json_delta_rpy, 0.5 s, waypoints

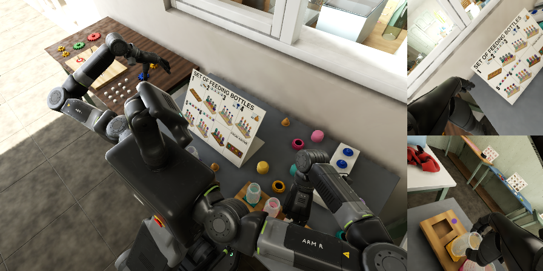R 221 -352 157, 0 0 -100, -93 -36 0, 33, tips 15 21 124, 23 68 125, 6 69 124, -10 43 56, -22 42 51. L 329 433 293, 0 -1 -100, -94 34 0, 96, tips 15 12 123, 21 -106 124, 4 -106 125, -13 -107 122, -28 -104 102. Base. Camera -105 -338 974, 38 45 -81, 67 -74 -10

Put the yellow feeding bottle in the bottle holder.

{"right": {"position": {"x": -0.7, "y": -1.7, "z": -12.6}, "rotation": {"roll": 0.0, "pitch": 0.0, "yaw": -0.5}, "grip": 0.18, "thumb": {"thumb_x": 1.7, "thumb_y": 21.2, "thumb_z": -5.1}, "index": {"index_x": -1.3, "index_y": -10.6, "index_z": -2.9}, "middle": {"middle_x": -0.1, "middle_y": -9.6, "middle_z": -3.6}, "ring": {"ring_x": 0.7, "ring_y": -0.5, "ring_z": -0.2}, "little": {"little_x": 0.4, "little_y": 0.0, "little_z": -0.1}}, "left": {"position": {"x": 0.2, "y": -0.2, "z": 0.0}}}
